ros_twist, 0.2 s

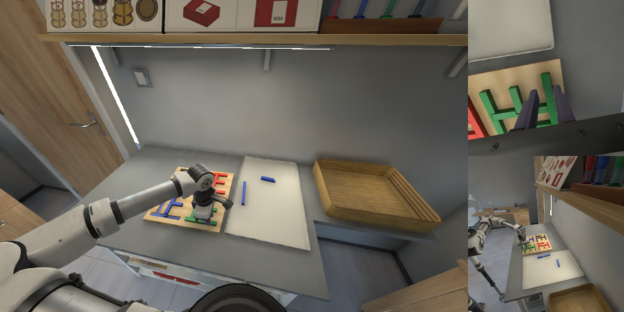R 572 115 48, 0 -2 -100, -100 8 0, 24. Base. Head 3 38. Camera 256 5 600, 79 4 -62, 5 -100 0

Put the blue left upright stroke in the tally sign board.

twist: {linear: {x: 0.087, y: -0.085, z: 0.046}, angular: {x: 0.00, y: 0.00, z: 1.02}}
gripper: {position: 0.024}
cmd_vel: {linear: {x: 0.000, y: 0.000}, angular: {z: 0.00}}
head: {pan: 0.00, tilt: 0.00}
